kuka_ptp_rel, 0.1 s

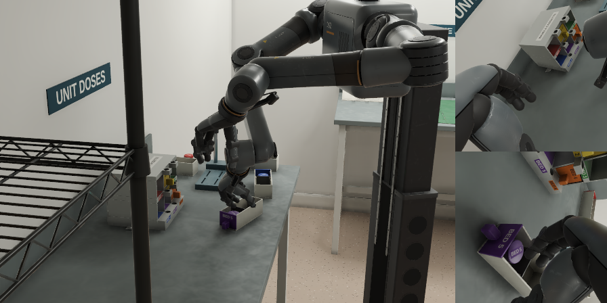R joints 69 4 -103 72 78 -99 128, 398 15 79, -55 -20 -81, 58 -79 -20, 52, tips 17 13 124, 27 81 125, 6 81 124, -13 41 67. L joints 26 89 -33 117 101 -48 -26, 522 290 310, 1 1 -100, -58 81 1, 72, tips 17 -2 124, 28 -91 125, 6 -91 124, -13 -40 66. Torso joints 884. Base. Camera 764 1594 771, -19 -93 -31, -98 20 0

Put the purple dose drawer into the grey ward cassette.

R: PTP_REL {A1 0.54, A2 0.06, A3 -0.29, A4 0.74, A5 -0.51, A6 -0.52, A7 0.50}
R: GRIP(64.0)
R: SET_thumb({thumb_x 0.0, thumb_y -4.9, thumb_z 0.0})
R: SET_index({index_x 0.5, index_y 4.6, index_z 0.0})
R: SET_middle({middle_x 0.0, middle_y 4.9, middle_z 0.0})
L: PTP_REL {A1 -0.03, A2 0.05, A3 0.03, A4 0.02, A5 0.04, A6 0.03, A7 -0.03}
L: GRIP(72.3)
